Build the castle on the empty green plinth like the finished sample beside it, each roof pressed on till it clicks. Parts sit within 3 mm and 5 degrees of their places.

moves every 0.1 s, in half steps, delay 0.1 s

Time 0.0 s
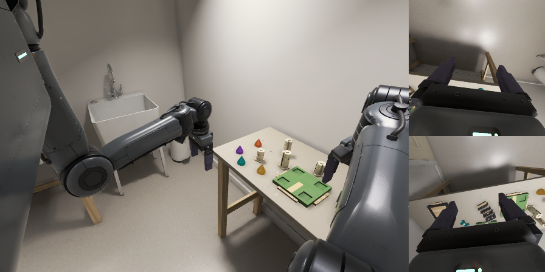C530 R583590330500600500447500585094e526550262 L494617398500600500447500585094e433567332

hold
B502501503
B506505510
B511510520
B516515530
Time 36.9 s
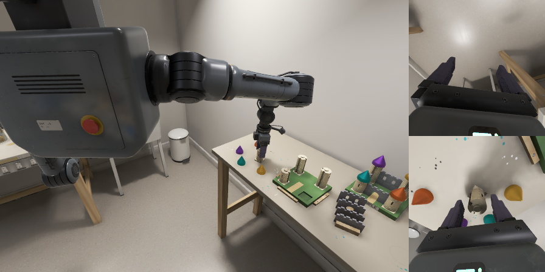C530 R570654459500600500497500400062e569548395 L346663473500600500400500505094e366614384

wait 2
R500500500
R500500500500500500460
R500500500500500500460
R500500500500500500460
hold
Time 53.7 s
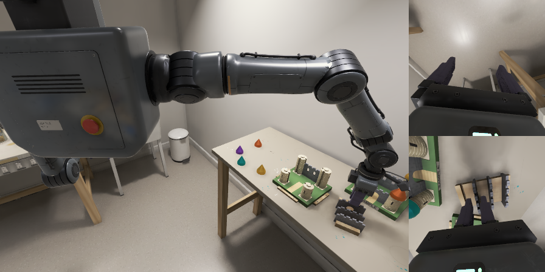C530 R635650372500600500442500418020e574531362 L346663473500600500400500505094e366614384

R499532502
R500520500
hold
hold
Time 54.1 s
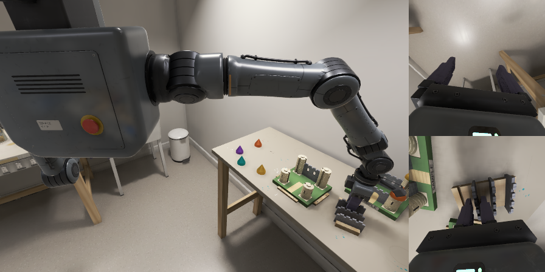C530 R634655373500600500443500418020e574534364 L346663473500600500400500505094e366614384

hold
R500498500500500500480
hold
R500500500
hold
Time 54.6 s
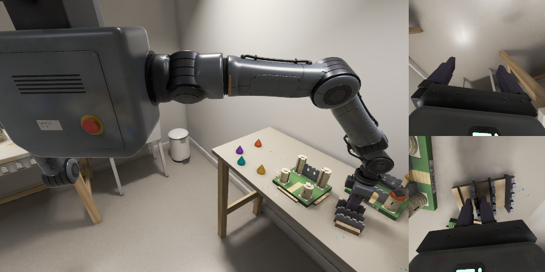C530 R634654372500600500443500418010e574534364 L346663473500600500400500505094e366614384

hold
hold
R500488500
R500464500500502500500
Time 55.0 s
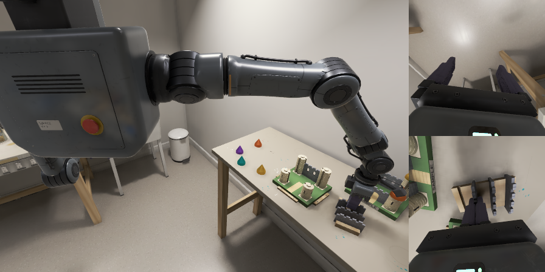C530 R634653373500600500443500418006e574533364 L346663473500600500400500505094e366614384

R492446506500506500500
R477440518500512500500
R455444533500516500500
R435450547499518502500e487460447
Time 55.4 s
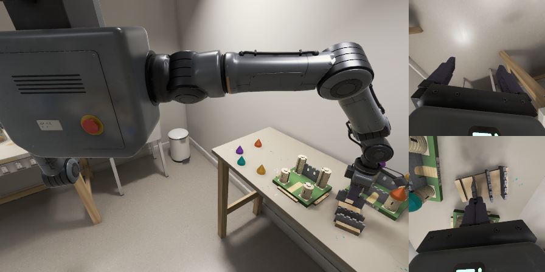C530 R631643375500600500438501422006e574526357 L346663473500600500400500505094e366614384

R423458558500520503500
R418468561502522501500
R415474562502522501500
R414476566500522503500
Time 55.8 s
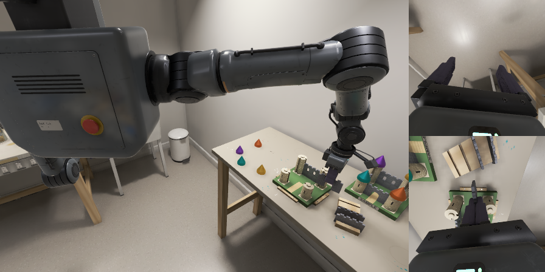C530 R611633389500600501425501434006e570517346 L346663473500600500400500505094e366614384

R418484561499522502500
R424496557500520500500
R444510542502514501500
R468524523502510501500
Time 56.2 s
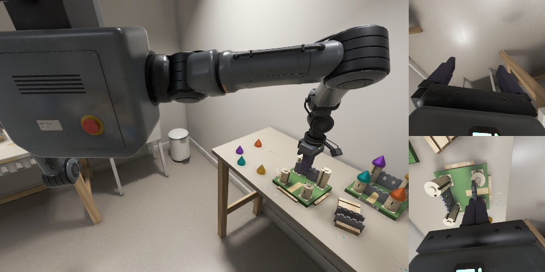C530 R595632401500600501416500445006e571518346 L346663473500600500400500505094e366614384

R487524510
R496512502500502500500
hold
hold
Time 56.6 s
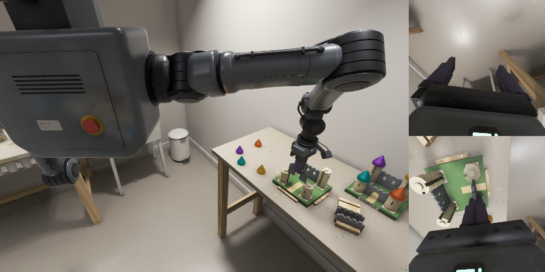C530 R593635402500600501415500448006e571519348 L346663473500600500400500505094e366614384

hold
R502502501
R502506501
R502510501
R501510498
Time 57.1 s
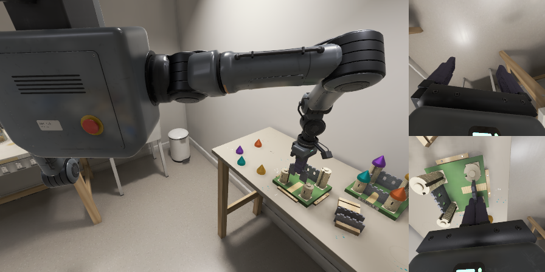C530 R594636402500600501415500448006e571520349 L346663473500600500400500505094e366614384

R500508500
hold
hold
hold
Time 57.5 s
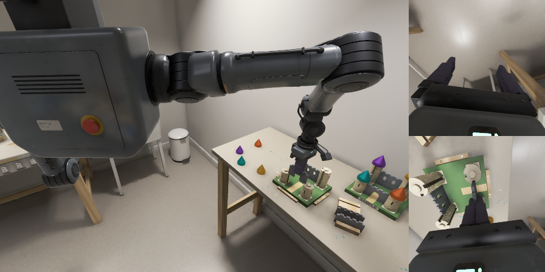C530 R594637402500600501415500448006e572520349 L346663473500600500400500505094e366614384

R500518500
R500538500
R500552500
R500554500
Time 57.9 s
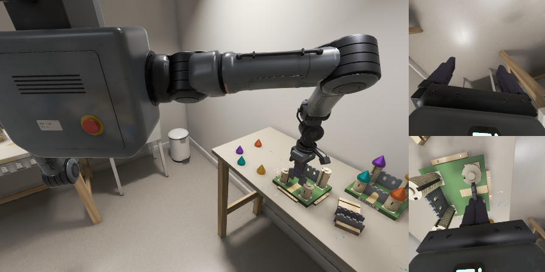C530 R594645402500600501415500448006e573523353 L346663473500600500400500505094e366614384

R500542500
R500526500
R500512500
R500502500
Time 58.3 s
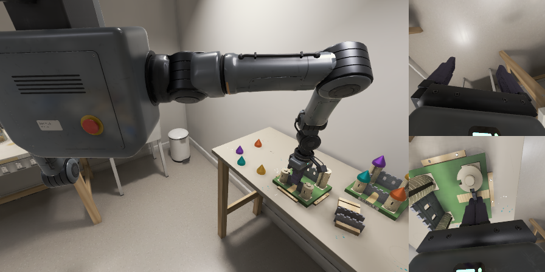C530 R594651402500600501415500448006e573525357 L346663473500600500400500505094e366614384

hold
hold
R500500500500500500515
hold
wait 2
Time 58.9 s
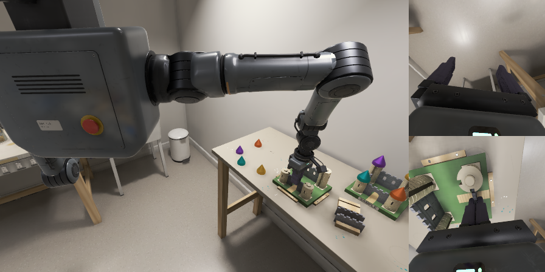C530 R594651402500600501415500448020e573525356 L346663473500600500400500505094e366614384

hold
hold
R500488500
R500468500
R504454495500498500500e493484468
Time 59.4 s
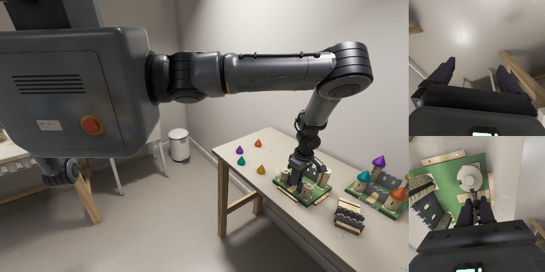C530 R594649402500600501415500448021e573524355 L346663473500600500400500505094e366614384

R509452489500494500500
R523460475500490500500
R542474456499486502500
R557488441499482502500
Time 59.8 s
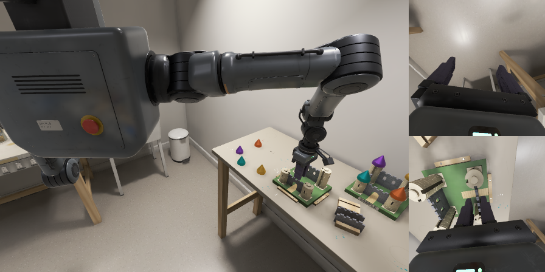C530 R598640398500600501418501443021e571520348 L346663473500600500400500505094e366614384

R564498433500480500500
R566504430500480500500
R566508430500480500500
R566508430500480500500
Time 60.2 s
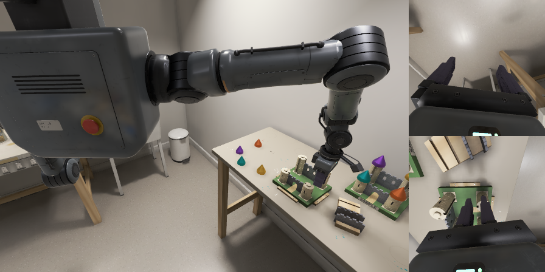C530 R612639384499600501427500431021e571518347 L346663473500600500400500505094e366614384

R566510430500480500500
R561516436500482497500
R552526447500484497500
R536530463500488500500
